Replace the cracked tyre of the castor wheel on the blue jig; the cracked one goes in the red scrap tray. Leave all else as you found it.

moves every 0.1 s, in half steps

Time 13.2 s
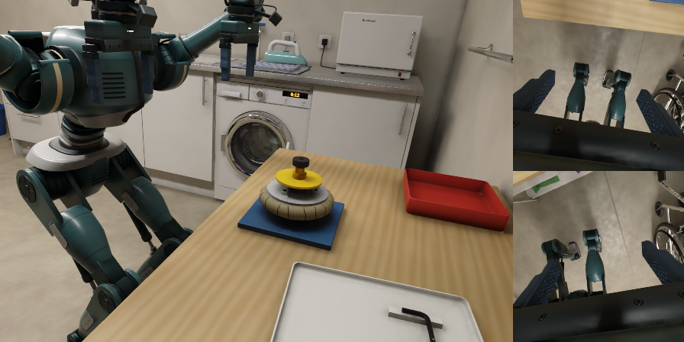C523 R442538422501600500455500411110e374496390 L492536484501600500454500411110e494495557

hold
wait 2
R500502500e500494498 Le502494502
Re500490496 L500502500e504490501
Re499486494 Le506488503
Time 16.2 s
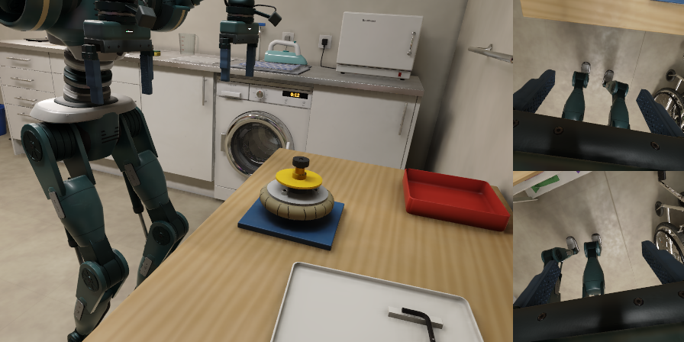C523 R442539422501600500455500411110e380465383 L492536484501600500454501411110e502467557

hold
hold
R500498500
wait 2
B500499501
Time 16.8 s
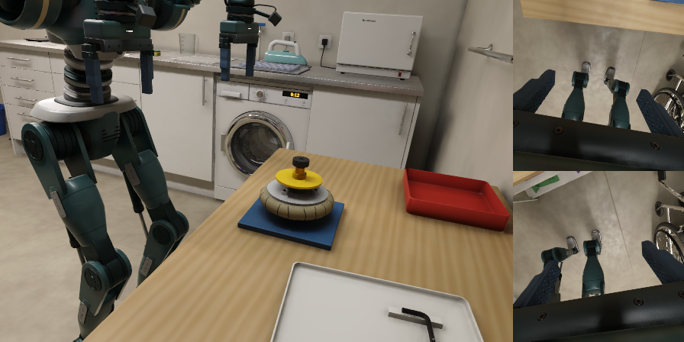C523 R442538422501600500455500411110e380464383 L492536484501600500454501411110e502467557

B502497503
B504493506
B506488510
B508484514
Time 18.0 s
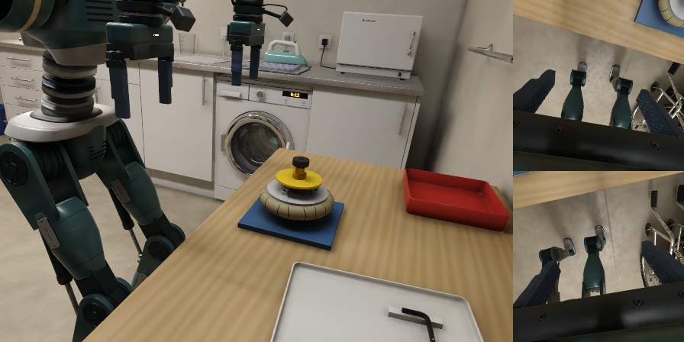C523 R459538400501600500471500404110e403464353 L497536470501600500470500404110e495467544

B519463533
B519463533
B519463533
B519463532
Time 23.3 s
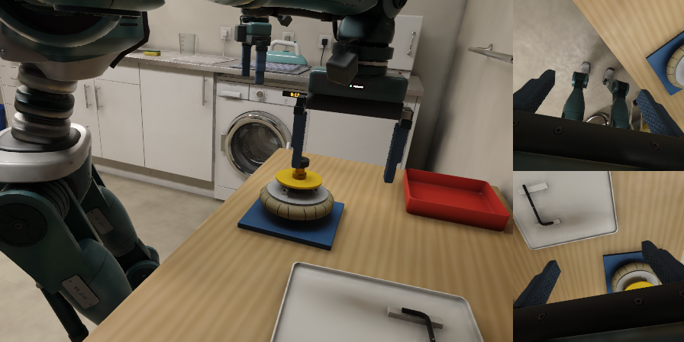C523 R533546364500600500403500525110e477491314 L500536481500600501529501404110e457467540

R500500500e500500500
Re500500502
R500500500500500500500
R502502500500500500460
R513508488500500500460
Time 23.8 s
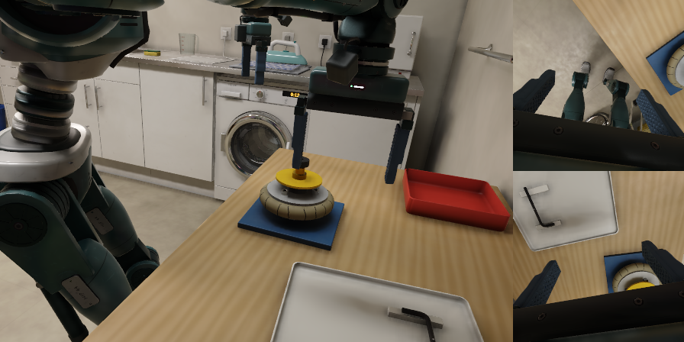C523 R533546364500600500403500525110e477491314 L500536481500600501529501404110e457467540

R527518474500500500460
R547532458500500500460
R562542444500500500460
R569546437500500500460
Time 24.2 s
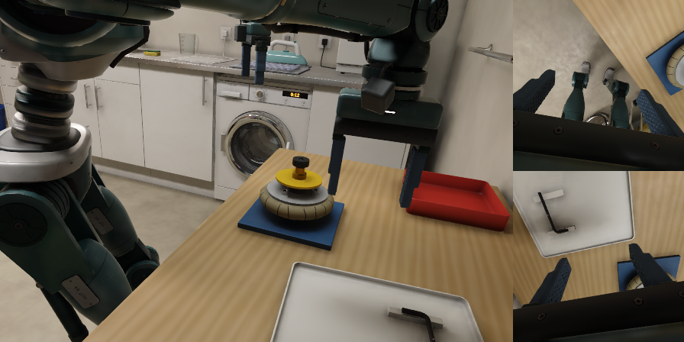C523 R542553356500600500403499525074e479493315 L500536481500600501529501404110e457467540

R572546435500500498460
R572548435500500498468
R569552437
R556566449
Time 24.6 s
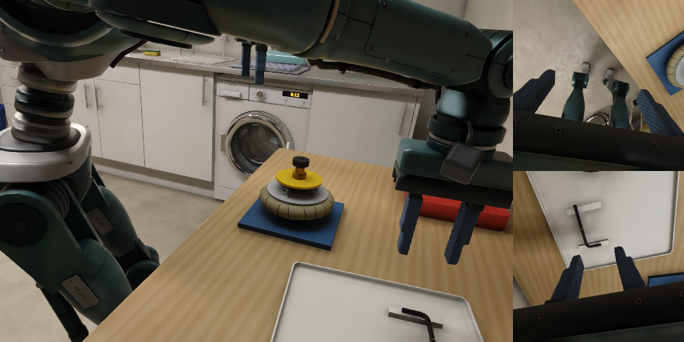C523 R558564342499600501403499525038e487496321 L500536481500600501529501404110e457467540

R540578465498500498500
R522570481
R507552495
R500528500
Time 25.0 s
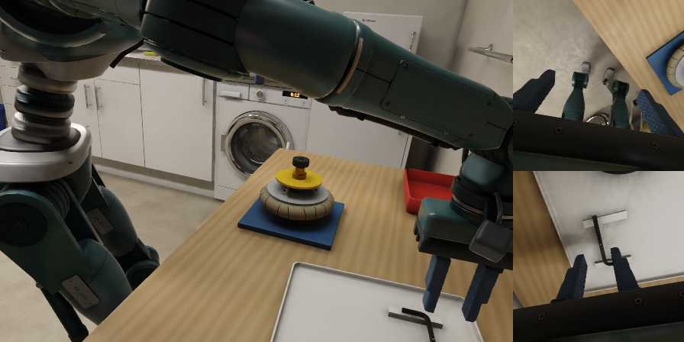C523 R564578337500600500403500525033e492502327 L500536481500600501529501404110e457467540

hold
hold
hold
R498512496
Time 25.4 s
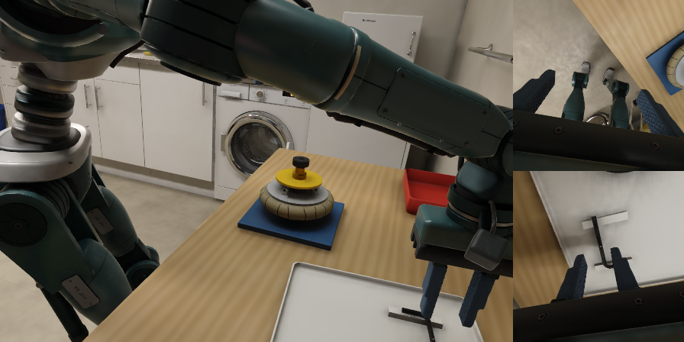C523 R563580337500600500403500525033e492502327 L500536481500600501529501404110e457467540

R493528495
R493540495
R498544498
R500542502
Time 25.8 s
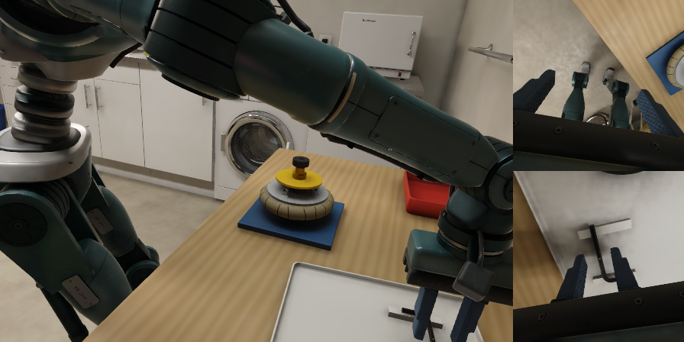C523 R562588336500600500403500525033e492505328 L500536481500600501529501404110e457467540

R500534500
R500518500
R500506500
hold
hold
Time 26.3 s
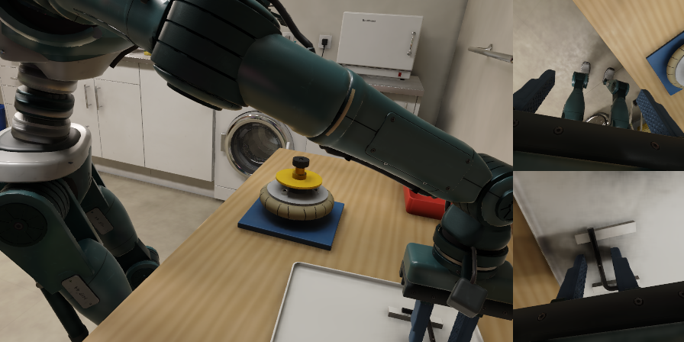C523 R562592336500600500403500525033e493507330 L500536481500600501529501404110e457467540

R500500500500500500467
hold
hold
hold
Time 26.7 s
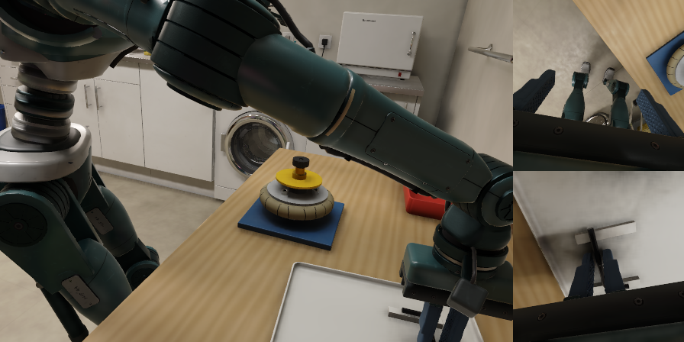C523 R562592336500600500403500525014e493507330 L500536481500600501529501404110e457467540

hold
hold
hold
hold
R500474500
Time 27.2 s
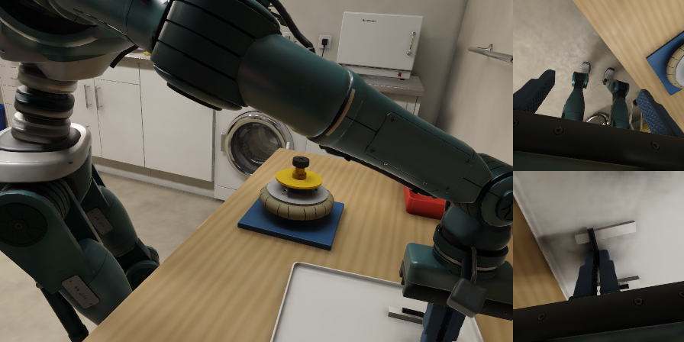C523 R562592336500600500403500525006e493507330 L500536481500600501529501404110e457467540

R500446500
R497416504
R488396514500498500500
R470396532500486500500
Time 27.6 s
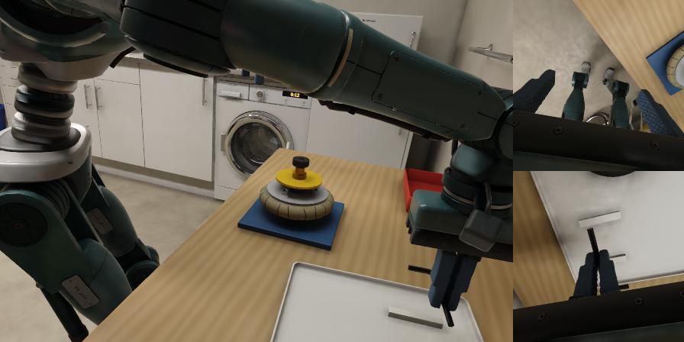C523 R560572338501600500403501523006e489500324 L500536481500600501529501404110e457467540

R448410549500470502500
R432432565502460502500
R423450576502458502500
R419458581500458502500
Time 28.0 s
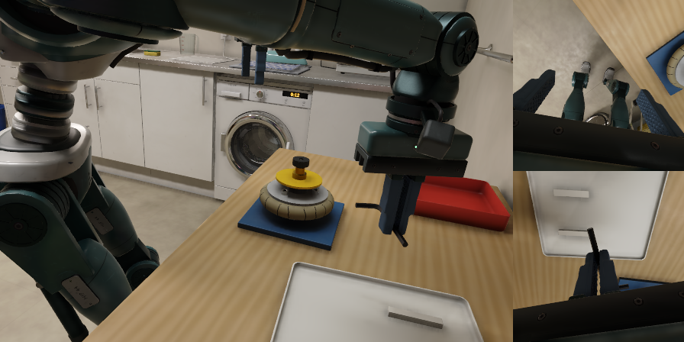C523 R545558353501600500400501494006e480495316 L500536481500600501529501404110e457467540

R423460576500458502500
R437468562502466502500
R453480544502476502500
R475490523500486502500
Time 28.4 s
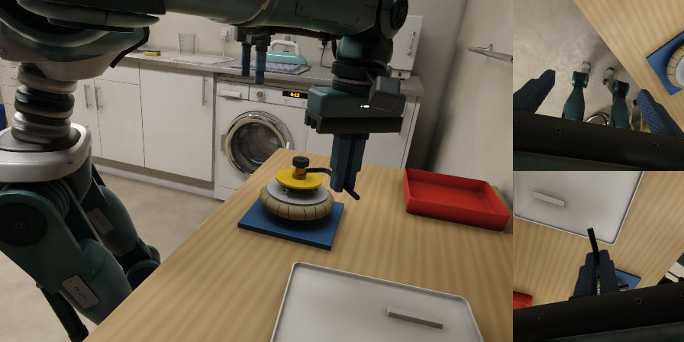C523 R533551364501600500404501472006e476493314 L500536481500600501529501404110e457467540

R493498509
hold
hold
B500500499
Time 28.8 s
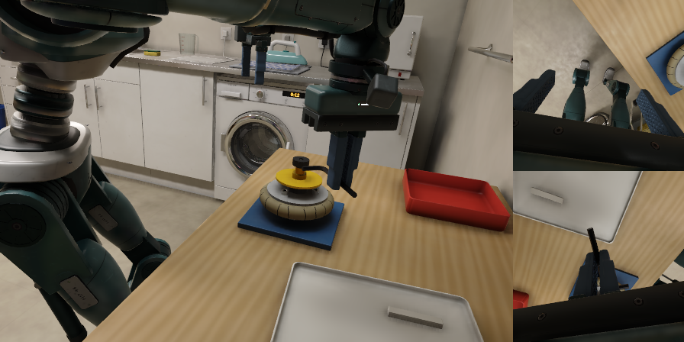C523 R533551365500600500404500471006e477493314 L500536481500600501529501404110e457467540

B501503492
B504507478
B508512463
B510517449
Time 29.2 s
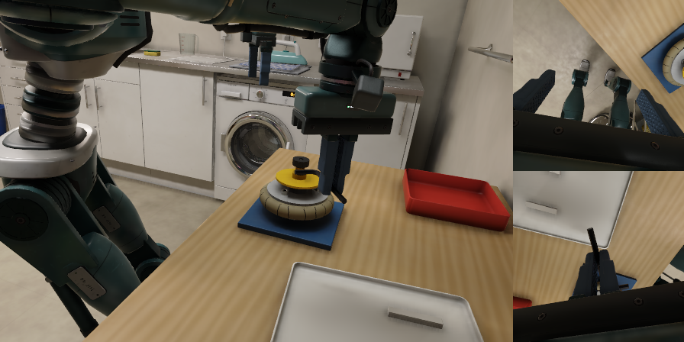C523 R528551359500600500402500479006e470493313 L505536477500600501521501402110e465467540

B512521439
B513522433
B514523430
B514523431
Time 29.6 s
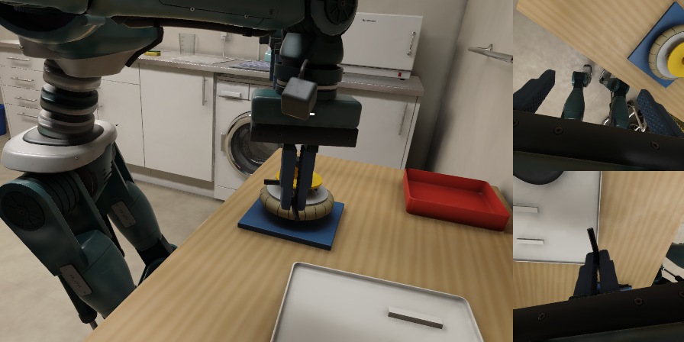C523 R514552347500600500400500500006e448493314 L516536467500600501500501400110e488467537

B513521435
B511518444
B509515455
B506510469
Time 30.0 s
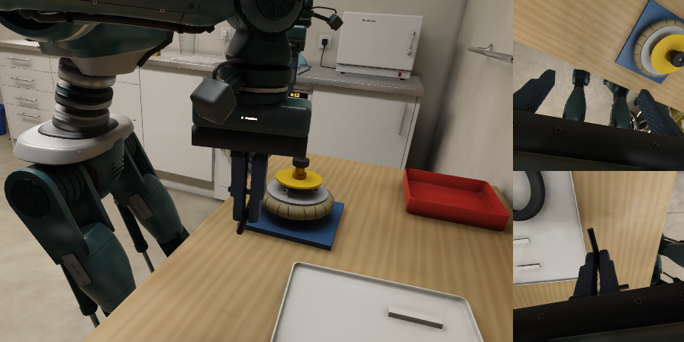C523 R501552340500600500401500516006e430493318 L523536458500600501484501401110e508467531

B503505484
hold
hold
hold
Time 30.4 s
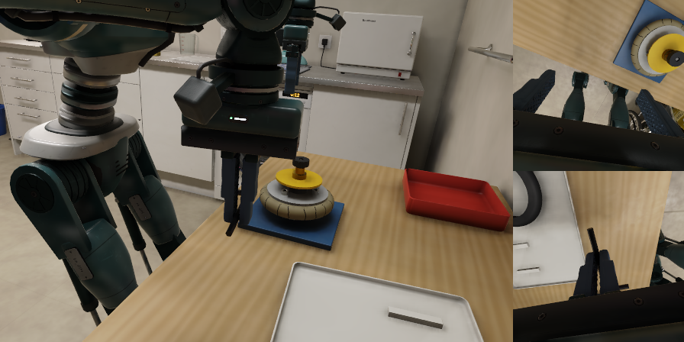C523 R500552339500600500402500517006e427493319 L523536457501600501482501402110e511467530

hold
L500502498500502500460
L502508482500510500460
L503516461500520500460
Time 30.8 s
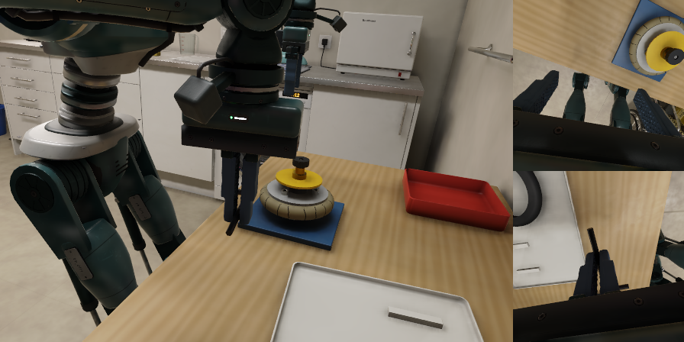C523 R500551339500600500401500517006e427493318 L523536456500600500479501402101e512467528

L506526435500534500460
L507534414500546500460
L506538404500552500461
L506540403498554500500
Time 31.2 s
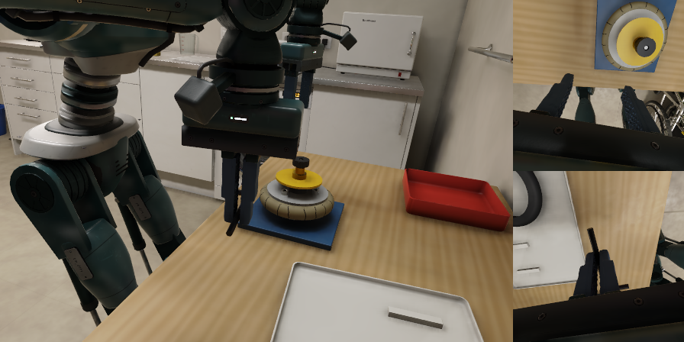C523 R500551339500600500402500517006e427493319 L525544436500600501445501416061e516473511

L508540404498552500500e503534407
L507538410498548498500e495530412
L505530427498540498500
L504520449498528500500
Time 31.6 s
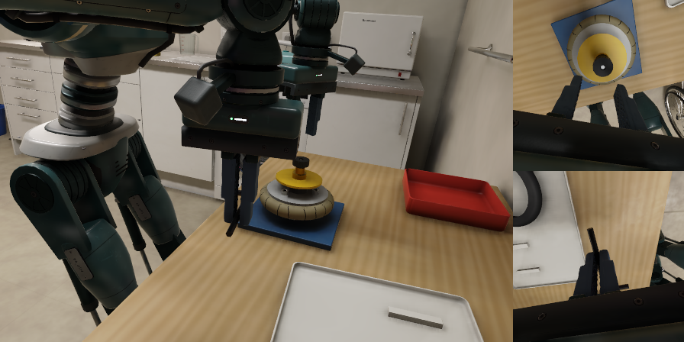C523 R500552339500600500401500517006e427494319 L526552418500600500421500439044e516481492

L503510475498514500500
hold
L502500500
hold
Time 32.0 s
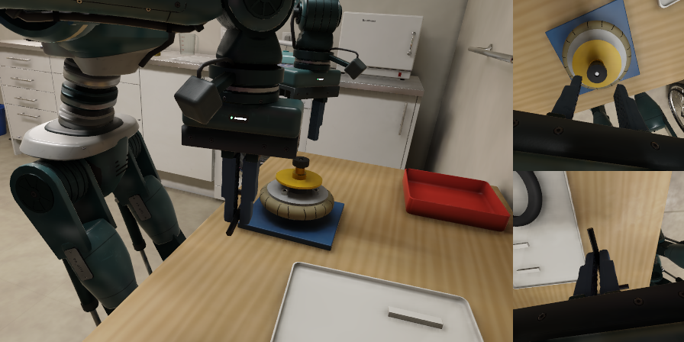C523 R500551339500600500401500517006e427494319 L527553417500600500419499442044e515482489

L500502500
L500512500
L502526502
L502538500
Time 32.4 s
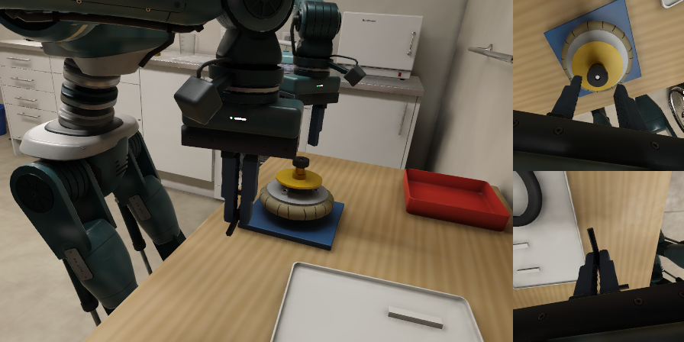C523 R500551339500600500402500517006e427494319 L527557417500600499419499442044e515484489

L502542500
L502538502
L502530502
L500518500
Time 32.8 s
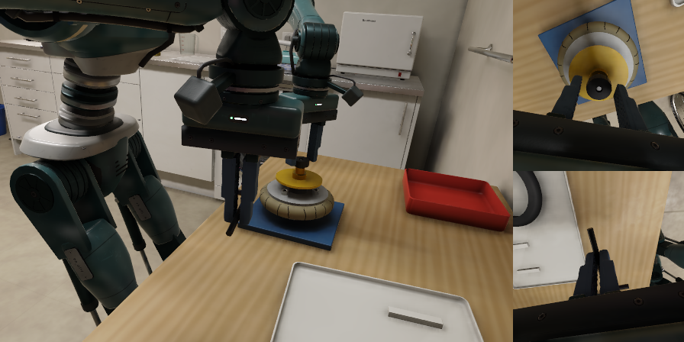C523 R500551339500600500402500517006e427494319 L527564417500600500419500442044e516488488

hold
hold
L500500500500500500460
L500500500500500500460
L500500500500500500460
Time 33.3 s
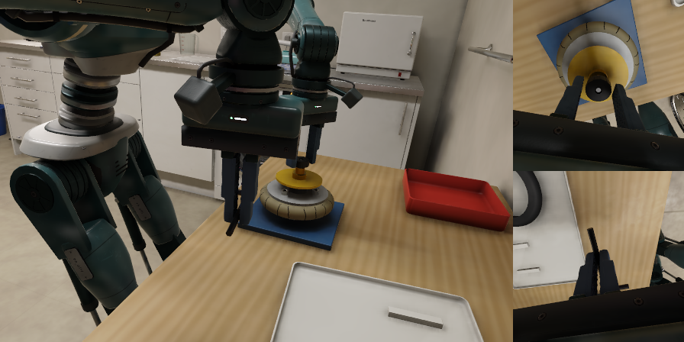C523 R500551339500600500402500517006e427494319 L527565417500600500419500442040e516489488

L500500500500500500465
hold
hold
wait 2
L500500500500488500500
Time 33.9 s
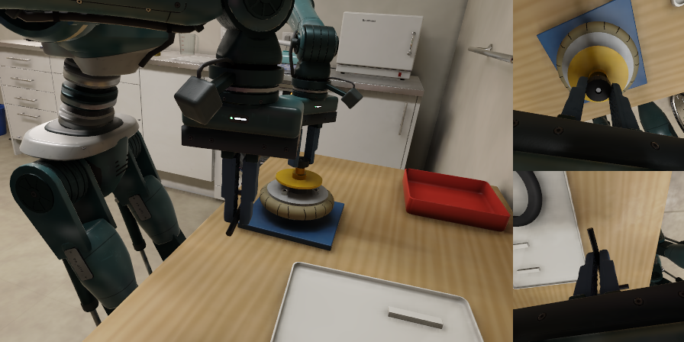C523 R500551339500600500402500517006e427494319 L527565417500600500419500441030e516489488

L500500500502472500500
L500500500502462500500
L500500500500458500500
L500500500500452500500
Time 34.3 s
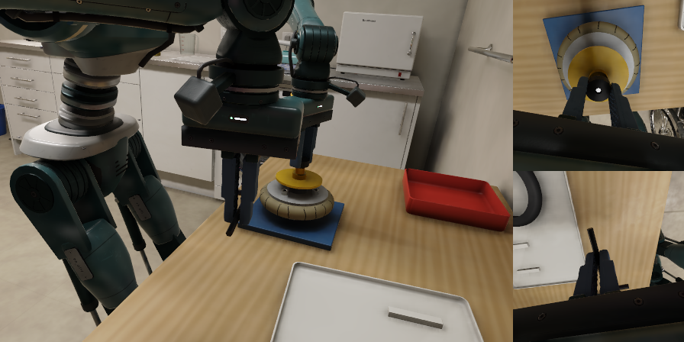C523 R500551339500600500402500517006e427494319 L527565417500600500439500421029e515489487

L500500500500438500500
L500500500500418500500
L500500500500398502500e498484496
L500500500500390502500
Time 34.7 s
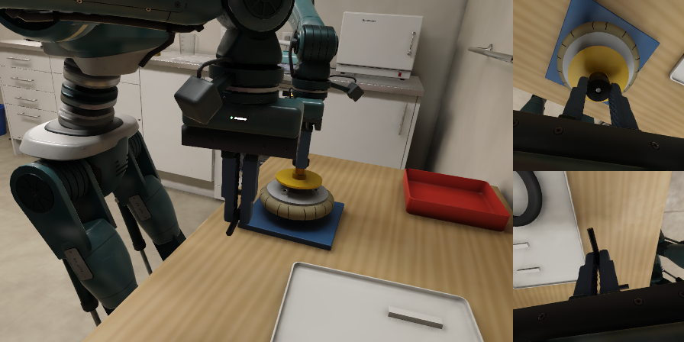C523 R500551339500600500402500517006e427494319 L527565417500600500501500400029e515487487

L500500500500390500500
L500500500500388500500
L500500500500388502500
L500500500500390502500
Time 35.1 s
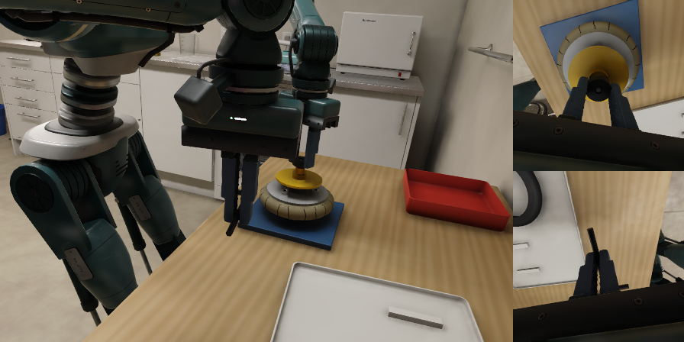C523 R500551339500600500402500517006e427494319 L527564417500600500575500433029e515484486

L500500500500390502500
L500500500500388502500
L500500500500390502500
L500500500500388502500
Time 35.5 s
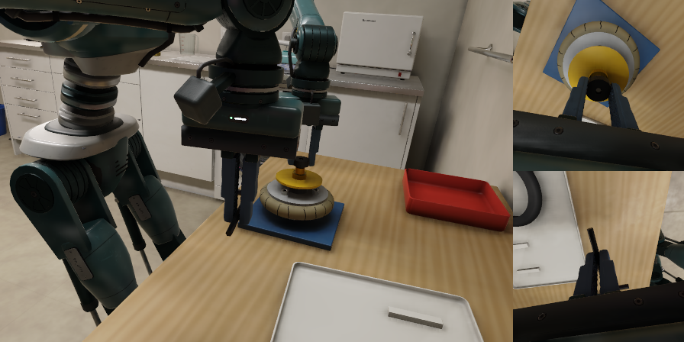C523 R500551339500600500402500517006e427494319 L527564417501600500599499511029e514482485

L500500500500388502500e495482491
L500500500500390502500
L500500500500390502500
L500500500500390504500
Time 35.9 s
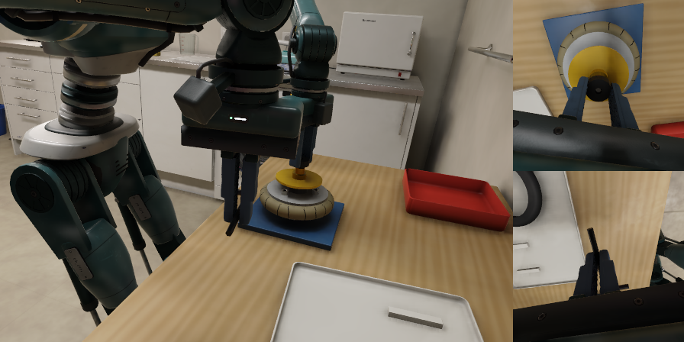C523 R500551339500600500402500517006e427493319 L527564417501600500558499581029e513478483

L500500500500388504500
L500500500500388502500
L500500500500388502500
L500500500500390502500
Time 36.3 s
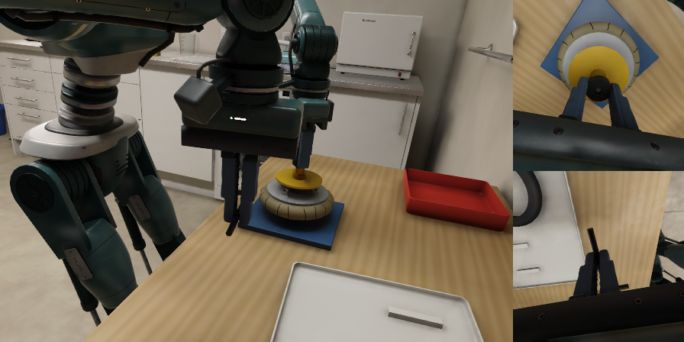C523 R500551339500600500402500517006e427493319 L527564417500600500488500599029e512475481

L500500500500390502500e498496498
L500500500500390502500e503504506
L500500502500392502500e503502506
L500500502500410502500
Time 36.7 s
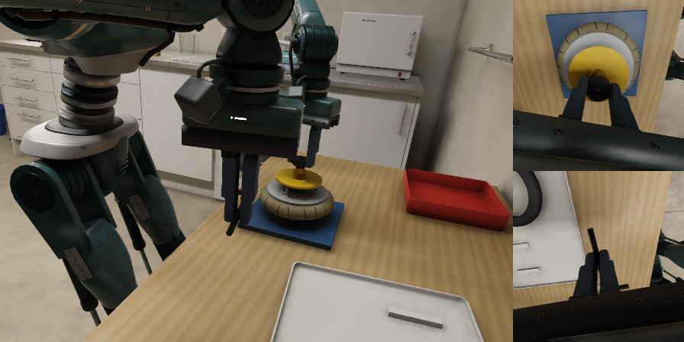C523 R500551339500600500402500517006e427493319 L527564417500600500414500552029e511474481

L500500502500432500500
L500500502500464500500
L500500502500488500500
hold
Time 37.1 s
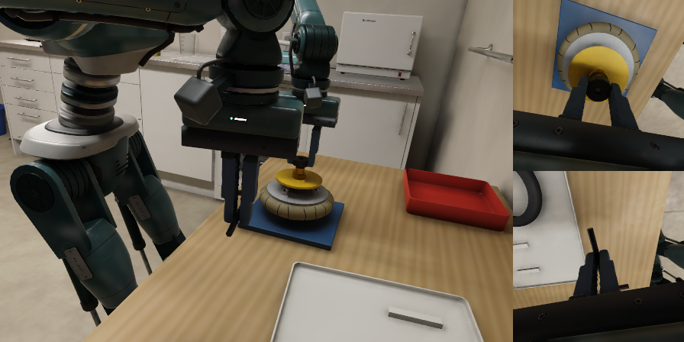C523 R500552339500600500402500517006e427493319 L527564417500600500405500530029e511473480

hold
L500500502500500500510
L500500502500500500509
hold
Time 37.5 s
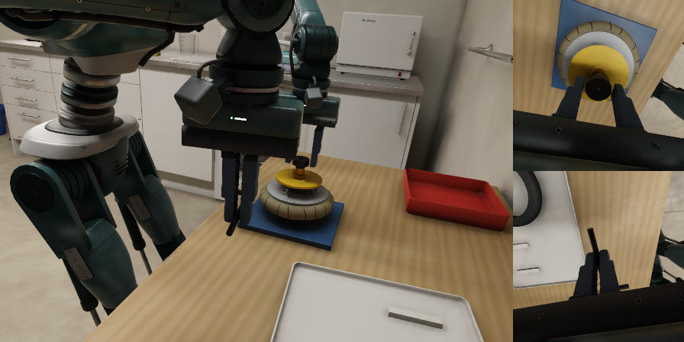C523 R500551339500600500401500517006e427493319 L527564417500600500404500530038e511473480

hold
L500500498500506500500
L500500498500526500500
L500500500500552500500
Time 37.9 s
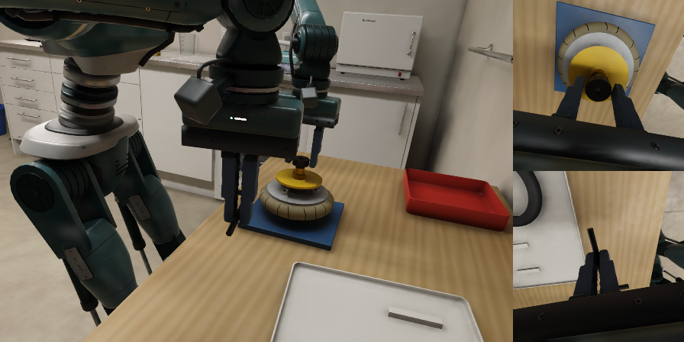C523 R500551339500600500402500517006e427493319 L527564417500600500410500543038e511474480

L500500500500578500500
L500500500498598500500
L500500500498606500500
L500500500500610500500
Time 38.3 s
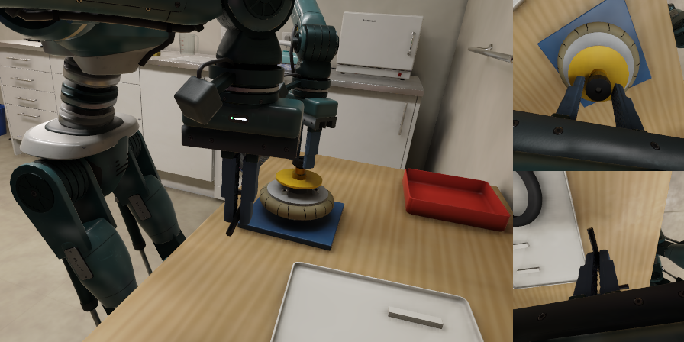C523 R500551339500600500402500517006e427493319 L527564417500600500462500592038e513477483

L500500500500610498500
L500500500498610498500
L500500500498608500500
L500500500500608500500
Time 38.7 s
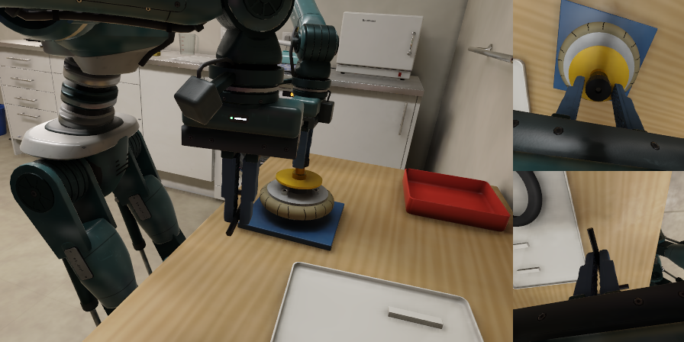C523 R500551339500600500402500517006e427493319 L527564417500600500542500591038e514481485

L500500500500610498500
L500500500498610498500
L500500500500610500500
L500500500500608500500
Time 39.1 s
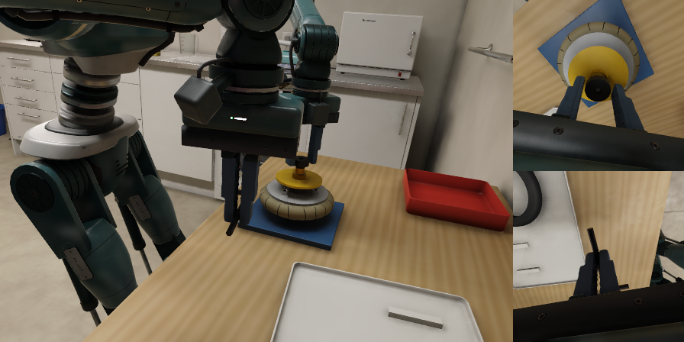C523 R500551339500600500402500517006e427493319 L527564417500600500592500540038e515484486

L500500498500608500500e500506500
L500500500500610500500
L500500500498610500500
L500500500498608500500
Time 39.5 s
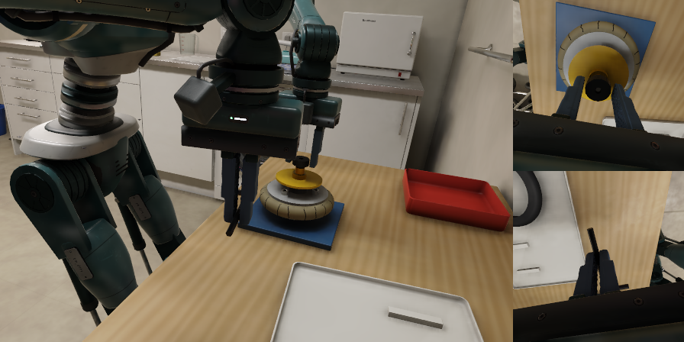C523 R500551339500600500401500517006e427493319 L527564417500600500587500451038e515486487

L500500500498608498500
L500500500500608498500
L500500502500608500500
L500500500500610500500
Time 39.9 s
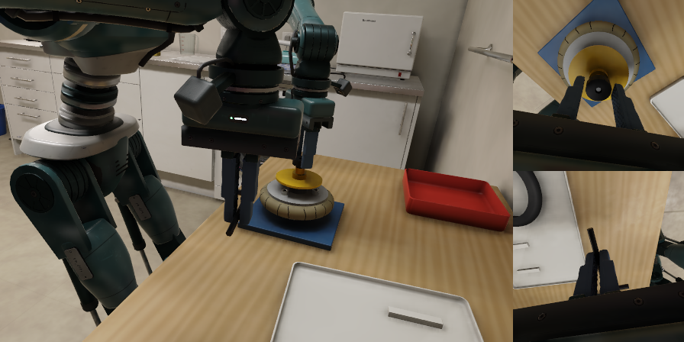C523 R500551339500600500402500517006e427493319 L527564417500600500523500403038e515489488

L500500500500610498500e500498498
L500500500500606500500
L500500500500588500500
L500500500498564500462
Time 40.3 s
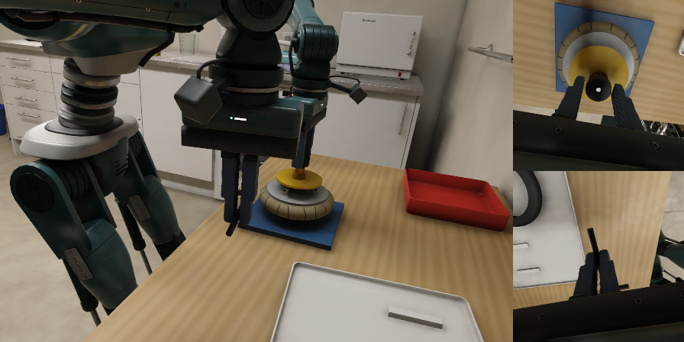C523 R500552339500600500402500517006e427493319 L527564417500600500454500411036e516489488

L500500500500536500500
L500500500500512500500
L500500500500502500500
L500500500500496500500
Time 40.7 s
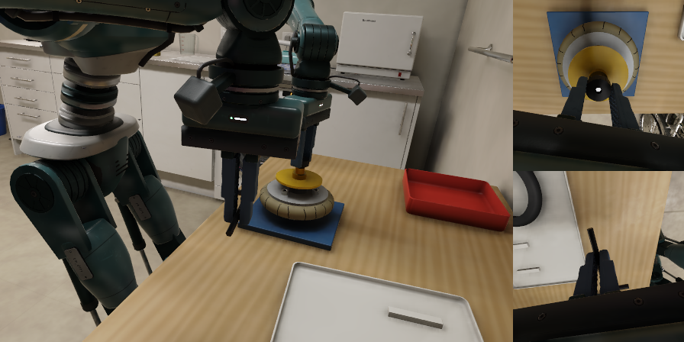C523 R500551339500600500402500517006e427493319 L527564417500600500445500417030e516490488

L500500500500474500500
L500500500500448500500
L500500500500420500500
L500500500500400500500
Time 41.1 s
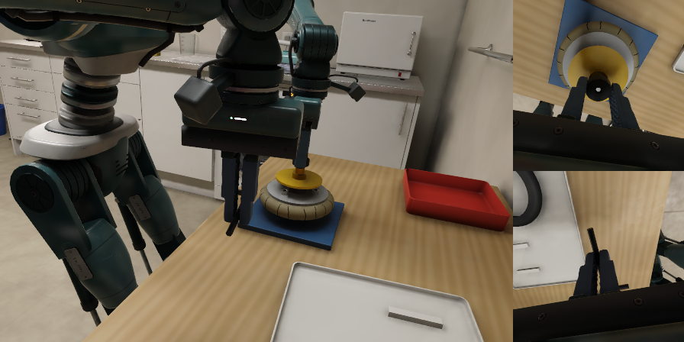C523 R500551339500600500402500517006e427493319 L527564417500600500488500401030e516489488

L500500500502392502500
L500500500502388502500
L500500500500388500500
L500500500502390500500e497486494
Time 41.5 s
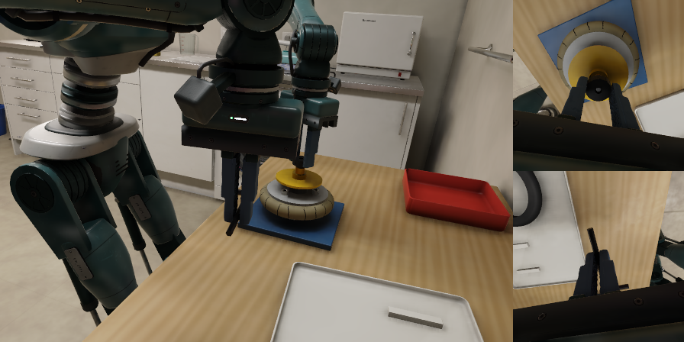C523 R500551339500600500402500517006e427493319 L527564417500600500566500425030e515488488

L500500500502390502500
L500500500500388502500
L500500500500388502500
L500500500502390502500
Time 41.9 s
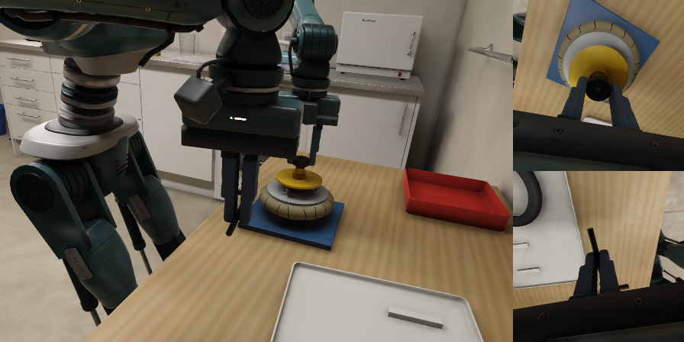C523 R500551339500600500402500517006e427493319 L527564417501600500600499499030e515485487

L500500500502390502500e495484493
L500500500500388502500
L500500500500388502500
L500500500500390502500
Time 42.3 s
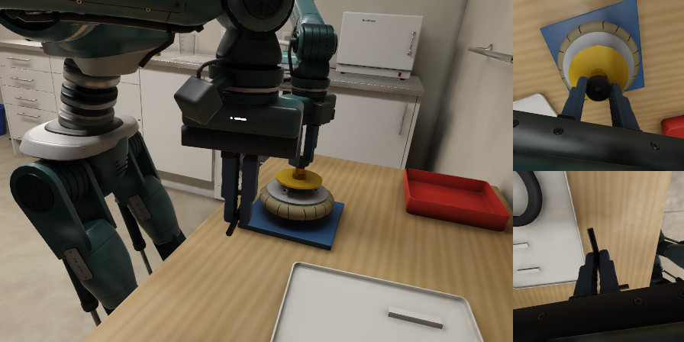C523 R500551339500600500401500517006e427494319 L527564417501600500568499573030e514482485

L500500500500388502500
L500500500500388502500
L500500500498388502500
L500500500498390502500
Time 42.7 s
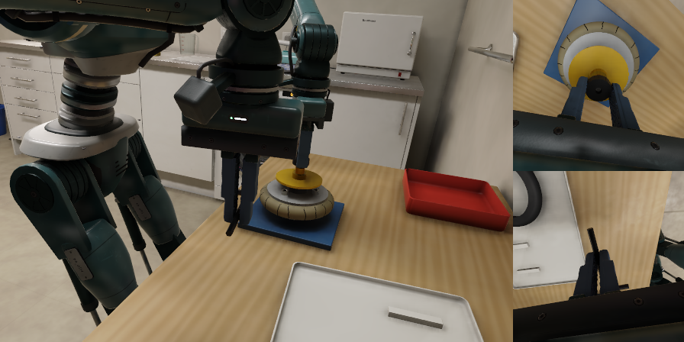C523 R500551339500600500402500517006e427494319 L527564417500600500490500600030e513480484

L500500500500390502500
L500500500500390502500
L500500500500388500500e493480491
L500500502500392500500
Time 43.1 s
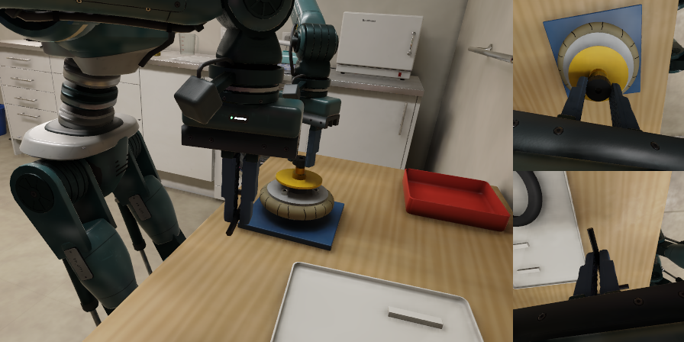C523 R500551339500600500402500517006e427494319 L527564417500600500420500560030e512476482

L500500502500412500500
L500500502500434500500
L500500502500462500500
hold
